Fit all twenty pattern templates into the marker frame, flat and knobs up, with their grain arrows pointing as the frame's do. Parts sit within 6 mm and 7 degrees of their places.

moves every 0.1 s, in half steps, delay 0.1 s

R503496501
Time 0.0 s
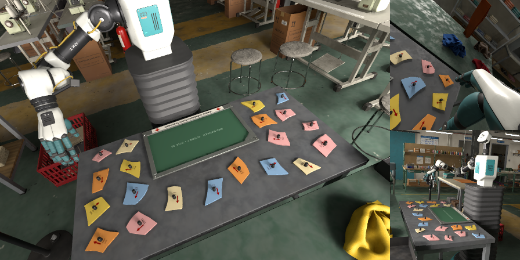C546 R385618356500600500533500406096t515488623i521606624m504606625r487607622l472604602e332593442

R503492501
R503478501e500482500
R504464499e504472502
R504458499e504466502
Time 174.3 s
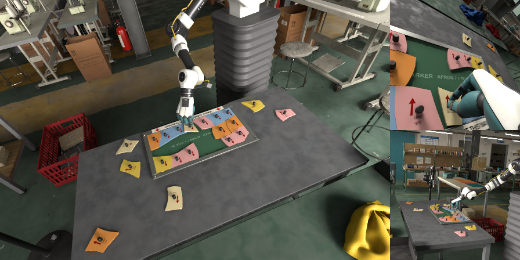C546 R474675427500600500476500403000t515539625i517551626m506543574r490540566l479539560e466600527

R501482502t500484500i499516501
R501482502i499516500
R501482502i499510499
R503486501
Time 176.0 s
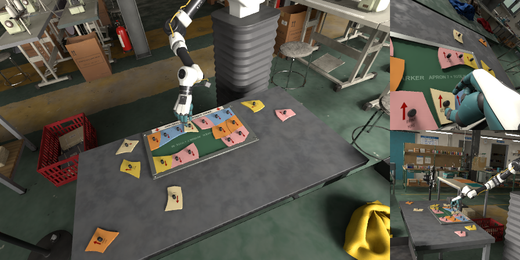C546 R471671428500600500465500406018t515523625i515570625m506543574r490540566l479539560e464597527

hold
hold
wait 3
R502498499
hold
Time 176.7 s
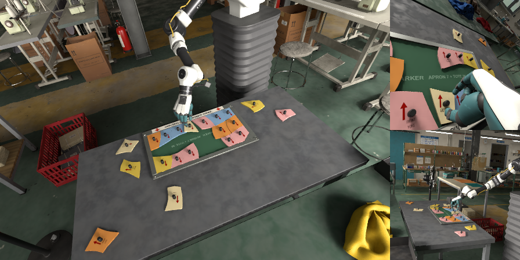C546 R471671428500600500465500406018t515523625i515570625m506543574r490540566l479539560e464596527

R503498501
hold
hold
R503496501
R506498501499500506500t500507500i500495500
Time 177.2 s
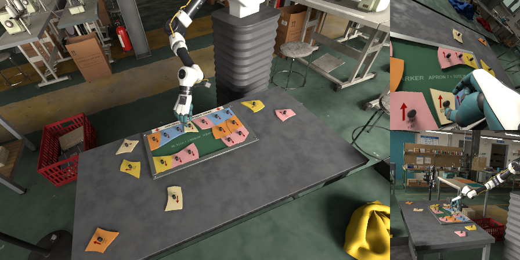C546 R471671428500600500465500406018t515523625i515570625m506543574r490540566l479539560e464597527

R511502502496500512500
R512508504497500517500t500507500i500495500
R507512503496500515500t500506500i500495500
R501516502497500509500t500505500i500495500
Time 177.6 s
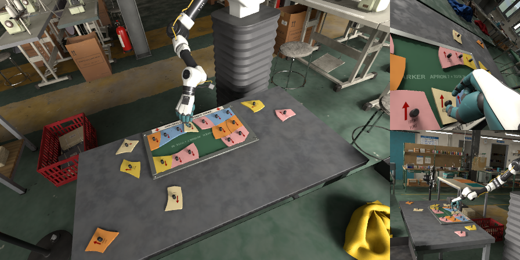C546 R472673428492600498465495406009t515530625i515565626m506543574r490540566l479539560e467601528

R500516500t499505500i500494500
R500514500t500506500i501494500
Rt500506500i501494500
Rt500504499i500496499
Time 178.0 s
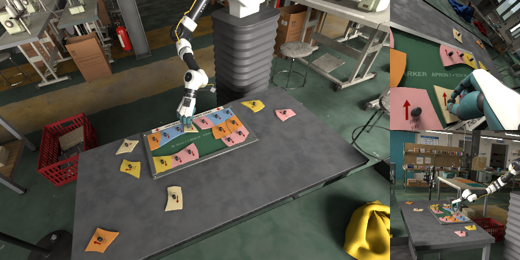C546 R472676428489599497465493406001t515535625i516560626m506543574r490540566l479539560e471606529

Rt501507497i501493497m500500497r500501498l500500498
Rr500500497
Rt501511497i502490497m500500497l501500497
Rm500500497r500500497
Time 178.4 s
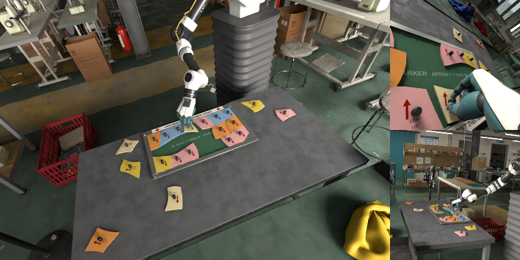C546 R472677428489599497465493406001t515536625i516559625m506544572r490540564l478539558e471606529

Rm500500497r500500497l501501498
R503490501m500500497l500500498
R503478501m500500497r500501497l500500498
R500468500501500494500
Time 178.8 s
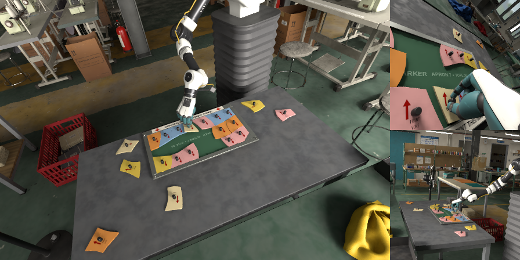C546 R472676428489599497465493406000t515536625i516559626m506544568r490540561l479540555e471606529

R497466499505500482500m500500497l500501498
R500476500508498480500
R506492498505492487500t502510497r500501499
R512506499502486496500
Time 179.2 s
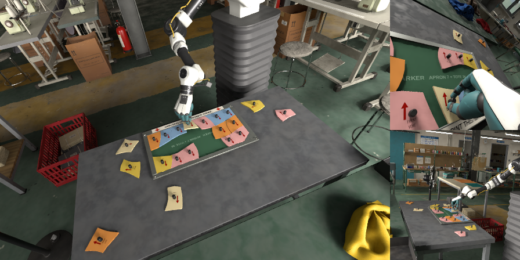C546 R472671428499600500466500406000t515536625i516559626m506544565r490541559l478541553e464597527

R513514498500482500500
R513514498500482500500
R512510499500486500500
R507504500498492501500
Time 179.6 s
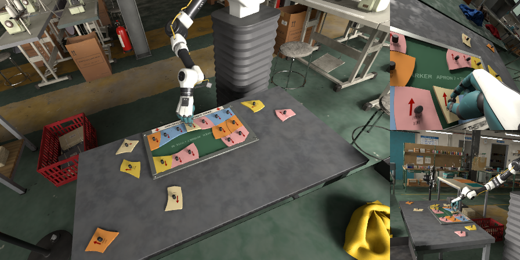C546 R474674427500600501477501403000t515536625i516559626m506544565r490542558l478541553e465599527

hold
hold
hold
R502496503498508501500
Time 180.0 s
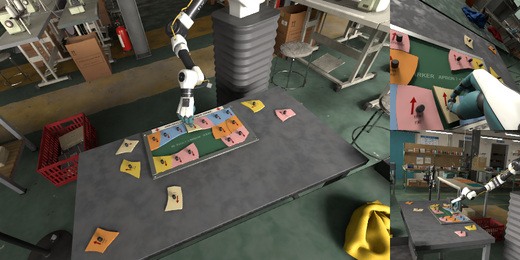C546 R475675427500600500480500402000t515536625i516559626m506544565r490542558l478541553e466600527

R504500507498514501500
R506506505498512501500
R504510502
R502510503500502500500
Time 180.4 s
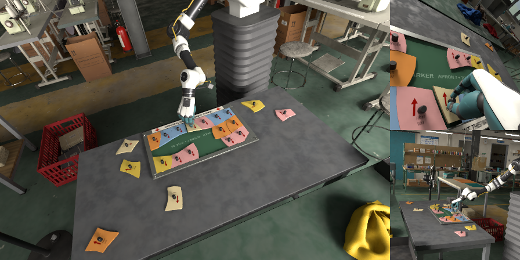C546 R475675428499600499473499404000t515536625i516559626m506544565r490542558l478541553e467602528

R499504506
R498498508
R498496508
R501498509
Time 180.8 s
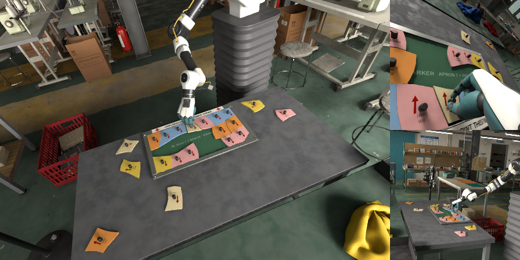C546 R475677429499600499472499404000t515536625i516559626m506544565r490542558l478541553e468603529

R500500507
hold
hold
R501498502
Rt503510497
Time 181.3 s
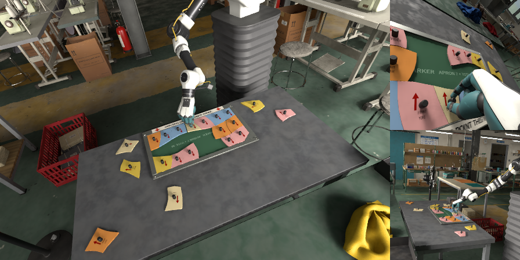C546 R474677430499600499473499404000t515537625i516559626m506544565r490542558l478541553e467602529

hold
Rt501505499i500495499
R503496501t499500500i500499500
Rt500498500i500502500
Rt500496500i500504500
R501494502t500489499i499510499m500500502r500500502l500500502
R503486501t500487499i499512499m500500505l501498503
R503476501t500491499i499507499l501498503
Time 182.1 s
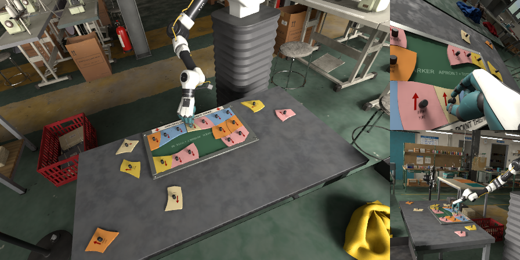C546 R474677430499600499473499404007t515532625i516564626m506544565r490542559l478541553e467602529

R503466501m500501504r500500502l501499503
R511460502500494500500i500499500m500500502l500500502
R528458503500486500500m500500502r500500502l500500502
R552468506500474500500m500500502r500500502l500500502
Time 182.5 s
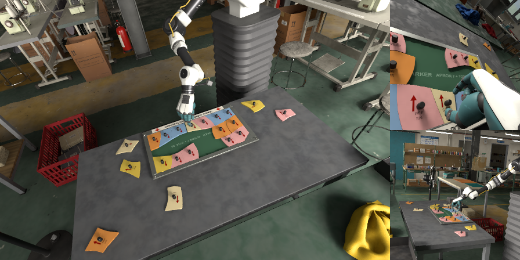C546 R475672430499600499474499403020t515523624i515571625m506544571r490542562l479539557e462595528

R577482506500460500500t500501500m500500502r500500502
R599494507502448499500m500500502r500500502
R617498508502440499500m500500502l500500501
R627496508500434500500r500499501
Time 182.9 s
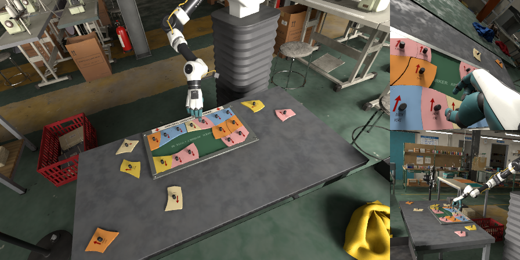C546 R489668431500600499500499400019t515523624i515571625m506544573r490542564l479539559e461594528

R629496509500430500500r500499501
R629496509500430500500
R629498509500432500500r500499501
R628498507500432500500
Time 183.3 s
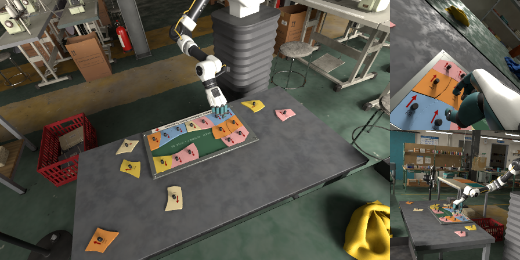C546 R515668433500600499546499411019t515523624i515571625m506544574r490541565l478539560e472606527

R628496507500430500500
R629496509500430500500
R628498510500432500500
R628496510500432500500
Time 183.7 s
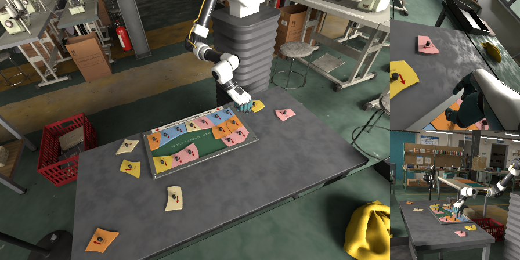C546 R541668435500600499582499443019t515523624i515571625m506544574r490540566l478539560e491619522

R628496510501430502500
R628496510501430502500
R629496509500432500500
R617502508500438500500
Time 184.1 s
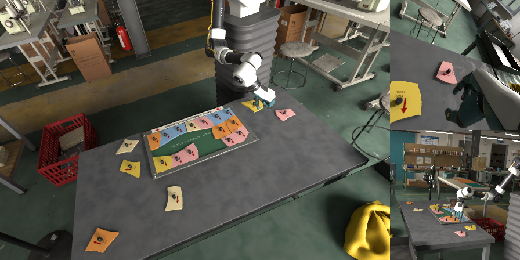C546 R567668437500600500599500488019t515523624i515571625m506544574r490540566l478539560e519623512

R600514509500446500500
R576522509500460500500
R553528507500472500500
R527522504498484501500
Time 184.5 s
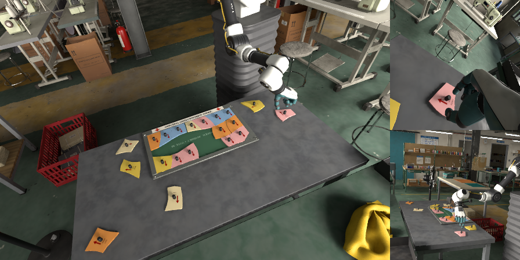C546 R588671438500600501596500526019t515523624i515571625m506544574r490540566l478539560e542617503

R511510502
hold
hold
hold
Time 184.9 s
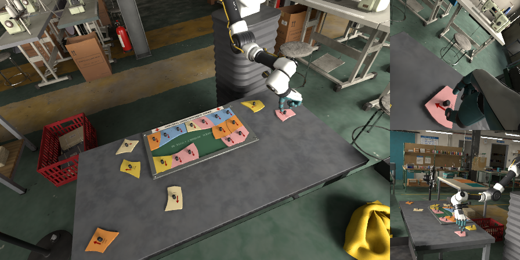C546 R592674438500600500594500533019t515523624i515571625m506544574r490540566l478539560e547614501

hold
R501498504
hold
hold
R499496503
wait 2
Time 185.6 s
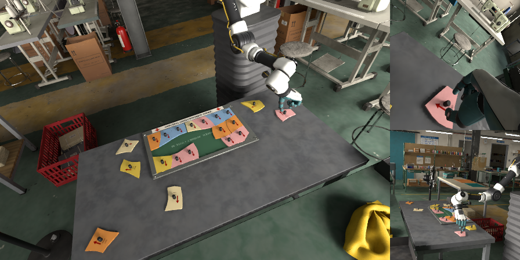C546 R592674439500600500594500533019t515523624i515571625m506544574r490540566l478539560e547615502

R499508503t500504500i500496500
R499520503
R501524502i500495500
R501518502t500503500i500495500
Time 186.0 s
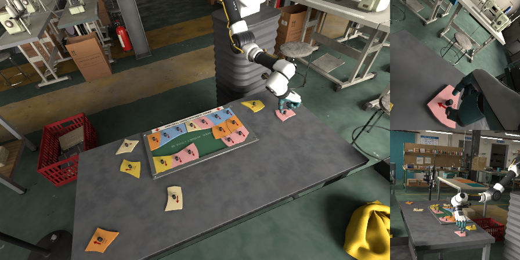C546 R592677439500600500594500533014t515527624i516568625m506544574r490540566l478539560e547614501

R501508502t500503500i500495500
R501500502499500498500t500503500i500495500
Rt500503500i500495500
Rt499503500i500495500
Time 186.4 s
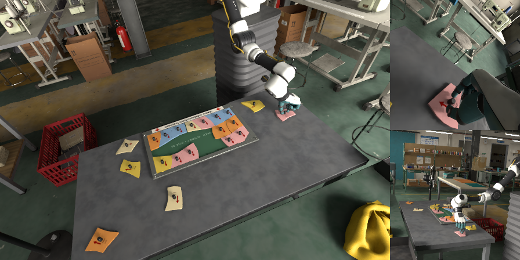C546 R592680438500600500594500533008t515530624i516562626m506544574r490540566l478539560e547614501

Rt500503500i501495500
Rt500503500i501495500
Rt500504500i500499500
R499494503t500503499i500496498m500500499r500500499
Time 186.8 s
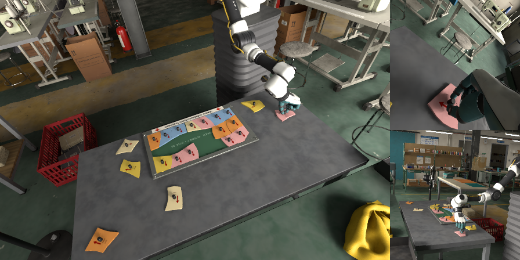C546 R592679438501600500594500533003t515532624i516558626m506544574r490540566l478539560e547614501

R499484503t501506498i501493497m500500497r500500497l501500498
R501470502t501505498
R502454503t501507498i501493498m500500497r500500497l501500497
R501446504m500500497r500500497
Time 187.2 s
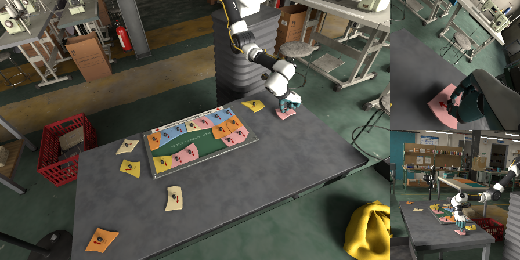C546 R592676438501600500594500533002t515533624i516557625m506544572r490540564l479539558e547614501

R499452503m500500497r500500497l500500497
R501466502m500500497r500500497
R501482502
Rm500500497r500501498l500501499
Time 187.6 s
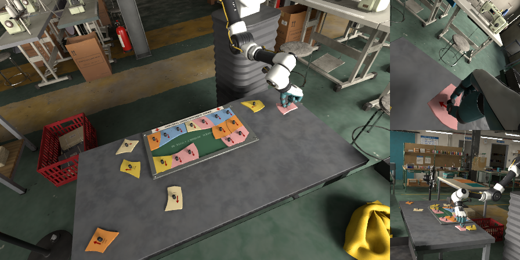C546 R592668439501600500594500533002t515533624i516557625m506544568r490540560l479539555e545615502

hold
hold
Rr499502499l500501499
B501494498
B502485493
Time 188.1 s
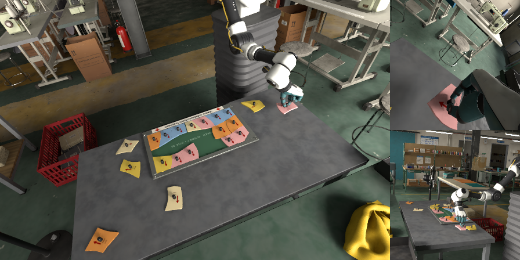C546 R592668438500600500594500533002t515533624i516557625m507544566r490541559l478540554e545615502

B504474488
R493498497 B505463484
B506454481
B506449478
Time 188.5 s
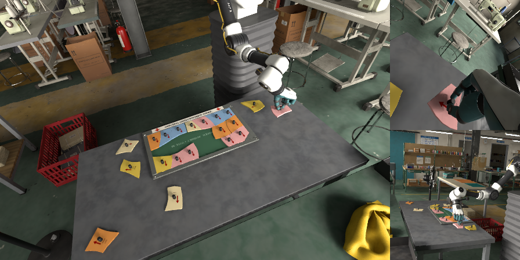C546 R580667432500600500595500530002t515533624i516557625m507544566r490542558l478541553e535615496

B507445476
B507445476
B507445476
B506449478
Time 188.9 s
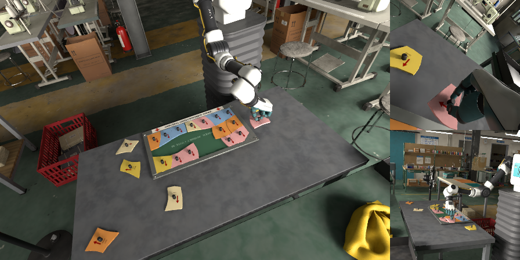C546 R551668418501600500597499524002t515533624i516557625m507544566r490542558l478541553e511615486

B505455481
B505463484
B504472487
B502484492
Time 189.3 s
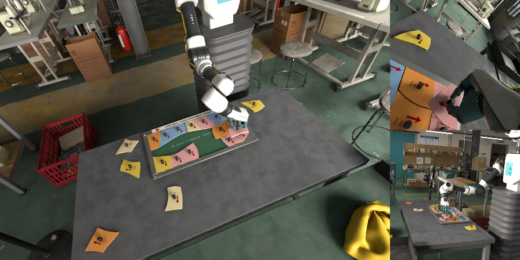C546 R526668407501600500598499518002t515533624i516557625m507544566r490542558l478541553e491615478

hold
hold
hold
hold
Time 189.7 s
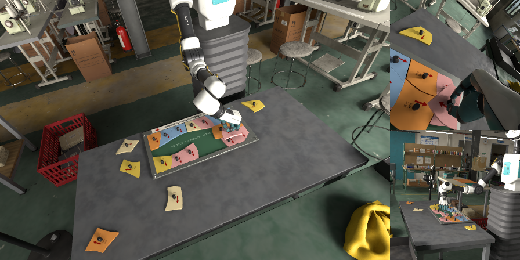C546 R521668406500600500599500516002t515533624i516557625m507544566r490542558l478541553e486615477

hold
hold
hold
hold
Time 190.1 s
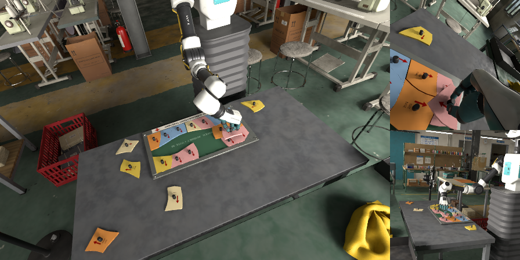C546 R521668406500600500599500516002t515533624i516557625m507544566r490542558l478541553e486615476

hold
hold
R491496501500510500500
R478496500500522500500
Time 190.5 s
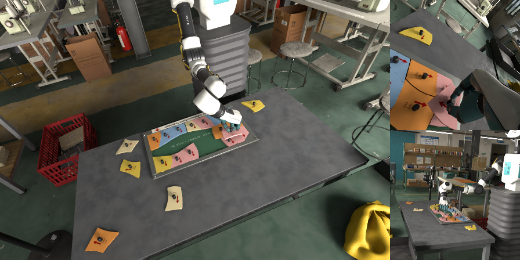C546 R521668406500600500599500517002t515533624i516557625m507544566r490542558l478541553e486615476

R462496497500538500500
R453498495500550500500
R441498494500562500500
R435496493498570501500
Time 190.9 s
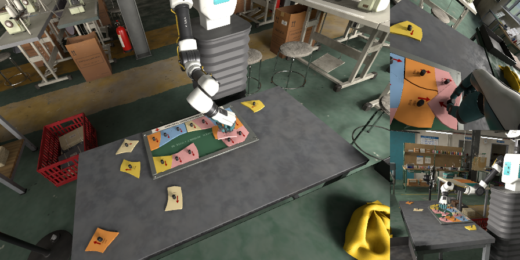C546 R514668405500600500600500492002t515533624i516557625m507544566r490542558l478541553e479620482

R431496494498574501500
R431496494500574500500
R431498494500574500500
R431498491500574500500
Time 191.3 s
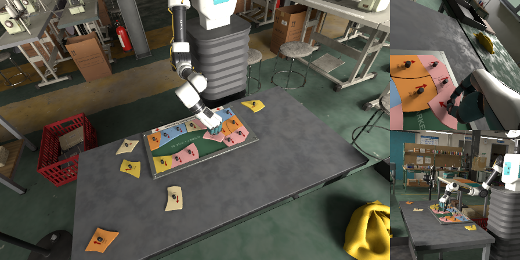C546 R500668403500600500583500445002t515533624i516556625m507544566r490542558l478541553e467625492

R431498491498576501500
R431496491498574501500
R431496494498574501500
R429498492501576502500
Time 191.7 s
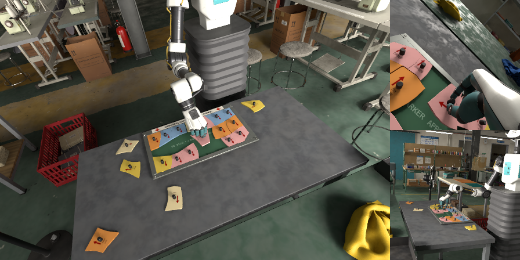C546 R485667401500600500544500410002t515533624i516556625m507544566r490542558l478541553e461627500

R429498492501576502500
R431498491501574502500
R431498491501574502500
R432498493501576502500
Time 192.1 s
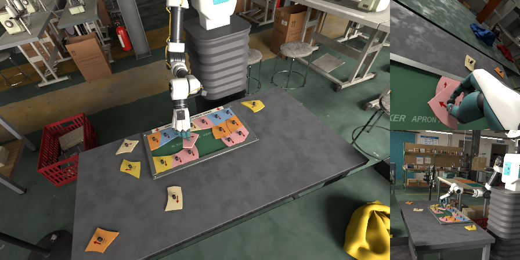C546 R472667399500600500499500400002t515533624i516556625m507544566r490542558l478541553e460628502

R432498493499576503500
R429498492499576503500
R431496491501574502500
R431500491501574502500
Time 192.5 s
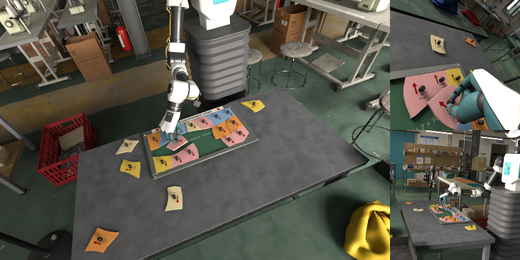C546 R456668397500600499443500418002t515533624i516556625m507544566r490542558l478541553e461626497

R439512493501566502500
R451524495501554502500
R467530498501538502500
R478528500500526500500t499507498
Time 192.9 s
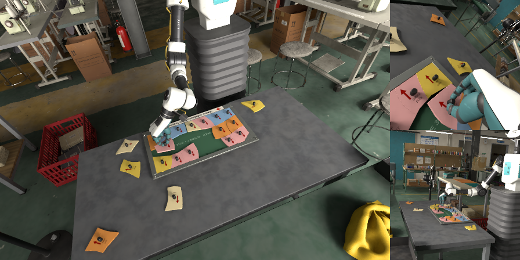C546 R443670395500600500413500451002t515533624i516557625m507544566r490542558l478541553e463622488

R491518504
hold
hold
R501496502
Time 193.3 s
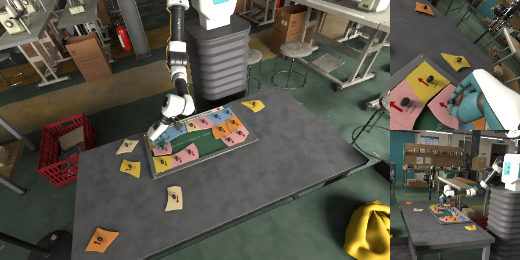C546 R440675394500600500408500462002t514533624i516557625m507544566r490542558l478541553e464621485

hold
hold
R501496502499506506500t502507498
R503500501498510508500
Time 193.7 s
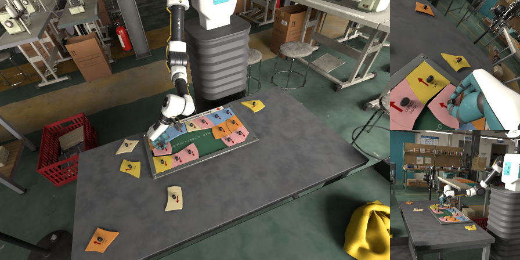C546 R440675394500600500408500462002t514533624i516557625m507544566r490542558l478541553e464621485

R504506502499508506500
R504510502
R498508501
R494502499500502500500
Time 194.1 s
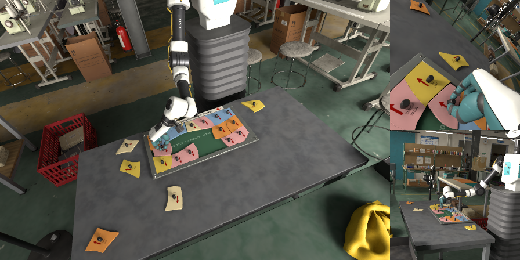C546 R440677394496600500406496466002t515533624i516557625m507544566r490542558l478541553e466620484

R491498501
R493496500
R493498500500502500500
R493498500
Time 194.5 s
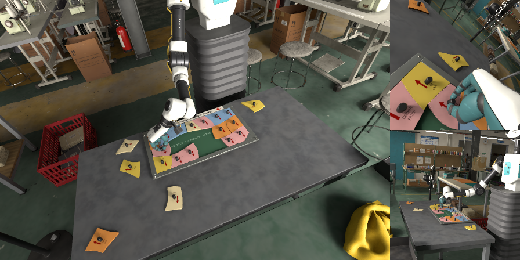C546 R439678394497600500406497467002t515533624i516557625m507544566r490542558l478541553e466620483

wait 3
Rt500503499i500497499
R501496502t500501500i500501500
Rt500498500i500502500
R501494502t500496500i499504500
R501490502t500489500i499513500m500500502r500500502l500500502
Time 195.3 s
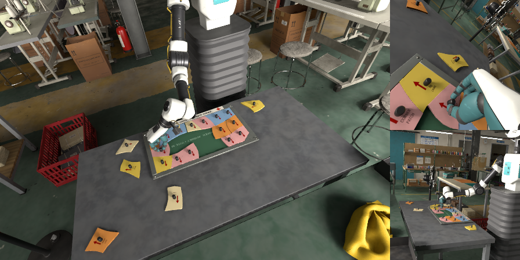C546 R438678393497600500405497468004t514532624i516558625m507544566r490542558l478541553e466619482

R502482503m500499505l500499504
R502470503t501495500r501497504
R498462504m500500505r500498504l501499503
R483458507500492500500t500501500m500500502l501499503
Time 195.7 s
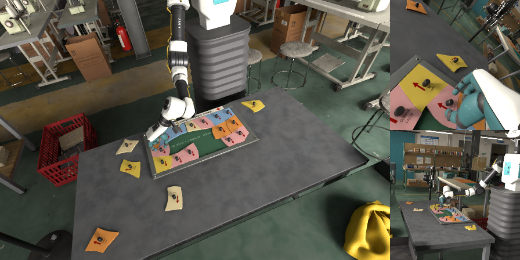C546 R438675394497600500405497468020t515522624i515570625m507543570r490541561l478540556e465619483

R467462512500482500500m500500502r500500502
R446472520499468498500m500500502r500500502
R426486526499458498500r500500502
R408496531501448497500
